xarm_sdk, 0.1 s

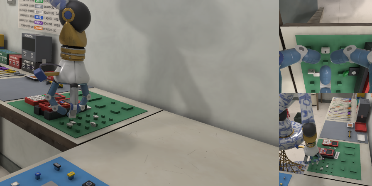R 343 -257 892, 0 -1 -100, 58 82 -1, 18, tips 0 -17 133, 14 8 133, -15 8 133. Base. Camera -83 -678 1122, 86 45 -24, 49 -86 13
arm.set_servo_cartesian([343.4, -257.4, 891.9, -179.6, 0.2, 144.8])
arm.set_gripper_position(105)
arm.move_thumb(0.0, -16.8, 132.7)
arm.move_index(14.3, 8.4, 132.6)
arm.move_middle(-14.8, 8.5, 132.6)
base.move(0.0, 0.0, 0.0)

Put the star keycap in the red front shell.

arm.set_servo_cartesian([343.3, -258.3, 876.6, -179.5, 0.1, 144.8])
arm.set_gripper_position(106)
arm.move_thumb(0.0, -16.4, 132.7)
arm.move_index(14.4, 8.6, 132.5)
arm.move_middle(-14.5, 8.1, 132.2)
base.move(0.0, 0.1, 0.0)
